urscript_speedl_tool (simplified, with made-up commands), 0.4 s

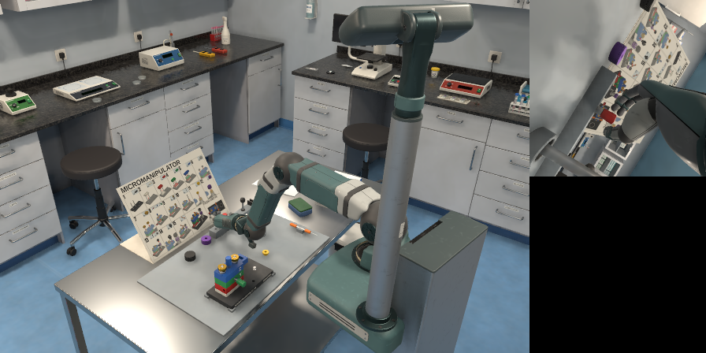R -157 1048 1564, -4 26 97, -100 0 -4, 32, tips 15 23 124, 24 70 125, 6 70 125. Base. Camera 1125, 0 49 87, 100 0 0

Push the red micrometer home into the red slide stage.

speedl(in_tool([0.017, 0.000, 0.005, 0.00, 0.00, 0.00]), a=5)
rq_move(169)
set_thumb([0.000, 0.000, 0.000])
set_index([0.000, 0.000, 0.000])
set_middle([0.000, 0.000, 0.000])
set_base([0.000, 0.000, 0.000])
